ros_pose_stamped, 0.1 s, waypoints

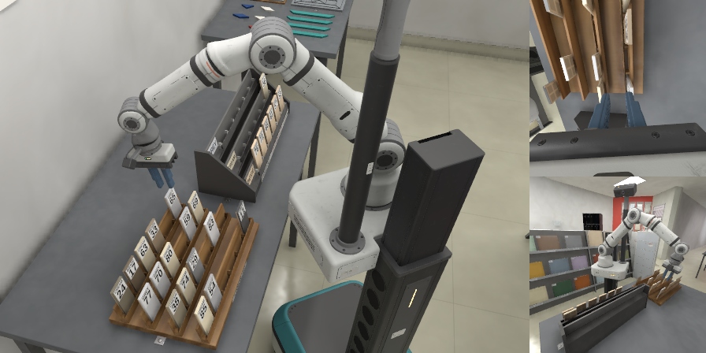R 254 530 192, -12 -17 -98, 59 78 -21, 22. Base. Camera -706 648 1113, 66 -28 -69, -38 -92 1
pose: {position: {x: 0.2537, y: 0.5300, z: 0.1925}, orientation: {x: -0.313, y: -0.944, z: 0.100, w: 0.029}}
gripper: {position: 0.0222}
base: {forward: 0.0000, left: 0.0000, turn_left: 0.000}

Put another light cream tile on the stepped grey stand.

pose: {position: {x: 0.2129, y: 0.5697, z: 0.1863}, orientation: {x: -0.312, y: -0.945, z: 0.099, w: 0.027}}
base: {forward: -0.0012, left: 0.0000, turn_left: 0.000}
